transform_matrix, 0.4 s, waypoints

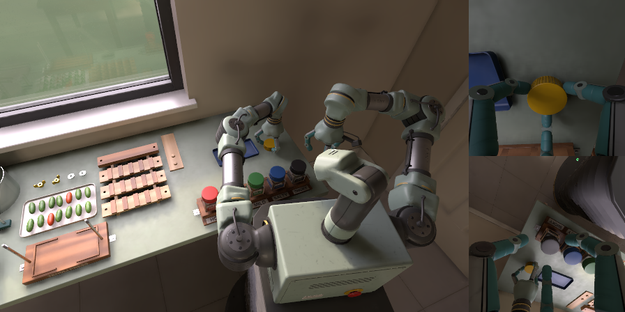R 371 -117 208, 0 0 -100, -25 97 0, 66, tips 0 -41 144, 35 21 144, -36 21 144. L 603 -5 16, 0 -1 -100, 66 -75 0, 55, tips 0 36 137, 30 -18 135, -30 -18 135. Base. Camera -214 261 929, 64 -8 -76, -11 -99 1
right matrix: -0.969 -0.248 0.003 0.371 -0.248 0.969 -0.001 -0.117 -0.003 -0.002 -1.000 0.208; gripper: 0.066; thumb: 0.000 -0.041 0.144; index: 0.035 0.021 0.144; middle: -0.036 0.021 0.144
left matrix: 0.753 0.658 -0.002 0.603 0.658 -0.753 -0.006 -0.005 -0.005 0.003 -1.000 0.016; gripper: 0.055; thumb: 0.000 0.036 0.137; index: 0.030 -0.018 0.135; middle: -0.030 -0.018 0.135
base: 0.000 0.000 0.000

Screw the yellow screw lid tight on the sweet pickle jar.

right matrix: -0.968 -0.252 0.003 0.371 -0.252 0.968 -0.002 -0.118 -0.003 -0.003 -1.000 0.208; thumb: 0.000 -0.040 0.145; index: 0.036 0.021 0.144; middle: -0.035 0.021 0.144
left matrix: 0.753 0.658 -0.001 0.603 0.658 -0.753 -0.006 -0.005 -0.005 0.003 -1.000 0.026; gripper: 0.037; thumb: 0.000 0.019 0.134; index: 0.009 -0.005 0.127; middle: -0.009 -0.005 0.127
